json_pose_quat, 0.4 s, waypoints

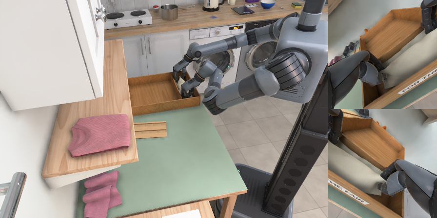R 653 -218 861, -1 1 -100, 78 63 0, 1, tips 18 39 122, 25 59 124, 6 55 123, -14 43 56. L 534 -64 861, 1 -2 -100, -81 -58 1, 0, tips 17 -42 122, 24 -56 125, 6 -53 123, -14 -43 57. Base. Camera 131 982 1699, 37 -67 -64, -89 -45 -5
{"right": {"position": [0.653, -0.218, 0.861], "rotation": [0.008, -0.431, -0.902, -0.004], "gripper": 0.001, "thumb": [0.018, 0.039, 0.122], "index": [0.025, 0.059, 0.124], "middle": [0.006, 0.055, 0.123], "ring": [-0.014, 0.043, 0.056]}, "left": {"position": [0.534, -0.064, 0.861], "rotation": [0.009, 0.889, -0.458, 0.008], "gripper": 0.000, "thumb": [0.017, -0.042, 0.122], "index": [0.024, -0.056, 0.125], "middle": [0.006, -0.053, 0.123], "ring": [-0.014, -0.043, 0.057]}, "base": [0.000, 0.000, 0.000]}

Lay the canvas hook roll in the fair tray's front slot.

{"right": {"position": [0.652, -0.219, 0.862], "gripper": 0.000, "thumb": [0.017, 0.046, 0.121], "index": [0.025, 0.053, 0.124], "middle": [0.006, 0.053, 0.123], "ring": [-0.014, 0.042, 0.060]}, "left": {"position": [0.533, -0.064, 0.861], "gripper": 0.003, "thumb": [0.017, -0.036, 0.123], "index": [0.024, -0.058, 0.125], "middle": [0.006, -0.058, 0.124], "ring": [-0.013, -0.042, 0.065]}}
